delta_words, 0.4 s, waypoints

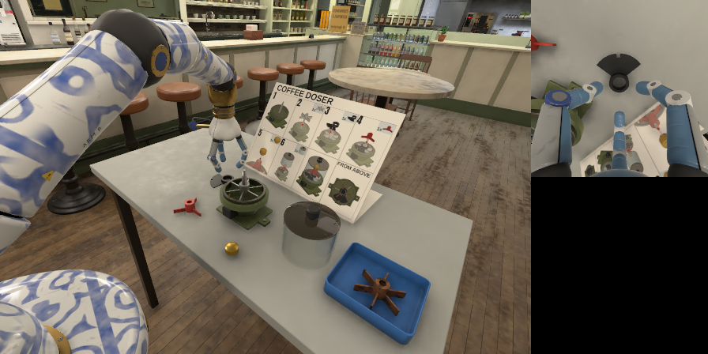R -101 392 696, 1 100 1, 56 -1 83, 55, tips 0 -35 147, 31 18 147, -31 18 147. Base. Camera 1280, 2 53 85, 100 -4 0

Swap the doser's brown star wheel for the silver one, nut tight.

R right 1 down 50 near 1 ccw 1 close 4t500502500i498499500m502499500 B500500500
